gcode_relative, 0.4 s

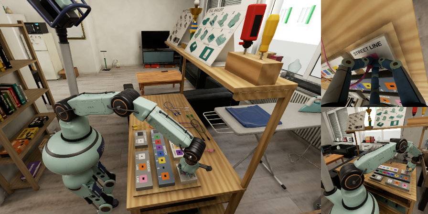R 580 -276 881, 6 29 -95, -85 -49 -20, 2, tips 0 -12 144, 1 1 139, -10 8 144. Base. Camera 353 -772 1580, 14 85 -50, 99 -16 0

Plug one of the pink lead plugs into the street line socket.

G91 G1 X-0.1 Y0.2 Z15.2 A0.0 B0.0 C0.0 S23.2
M100 (thumb) 0.0 -13.0 2.4
M100 (index) 17.1 9.8 6.0
M100 (middle) -11.9 6.3 2.4
